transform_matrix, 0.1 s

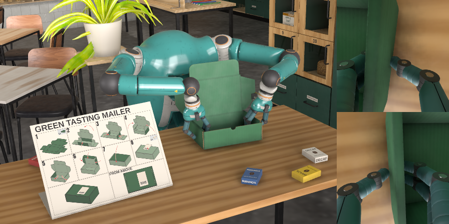R 439 -95 820, -20 19 -96, 16 97 16, 18, tips 0 -14 145, 12 20 146, -12 20 146. L 474 158 805, -23 -18 -96, 9 98 -20, 4, tips 0 3 143, 12 -17 145, -12 -18 145. Base. Camera 2121 -963 1608, -86 38 -34, 42 90 -5
right matrix: -0.968 0.155 -0.195 0.439 0.117 0.974 0.192 -0.095 0.220 0.163 -0.962 0.820; gripper: 0.018; thumb: 0.000 -0.014 0.145; index: 0.012 0.020 0.146; middle: -0.012 0.020 0.146
left matrix: -0.970 0.086 -0.228 0.474 0.127 0.976 -0.176 0.158 0.207 -0.200 -0.958 0.805; gripper: 0.004; thumb: 0.000 0.003 0.143; index: 0.012 -0.017 0.145; middle: -0.012 -0.018 0.145
base: 0.000 0.000 0.000

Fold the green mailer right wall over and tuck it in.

right matrix: -0.965 0.173 -0.198 0.444 0.133 0.971 0.201 -0.093 0.227 0.167 -0.959 0.868; gripper: 0.068; thumb: 0.000 -0.045 0.145; index: 0.012 0.044 0.146; middle: -0.012 0.044 0.147
left matrix: -0.970 0.089 -0.225 0.474 0.130 0.976 -0.175 0.158 0.204 -0.199 -0.959 0.804; gripper: 0.000; thumb: 0.000 -0.020 0.128; index: 0.012 0.002 0.138; middle: -0.012 -0.008 0.141
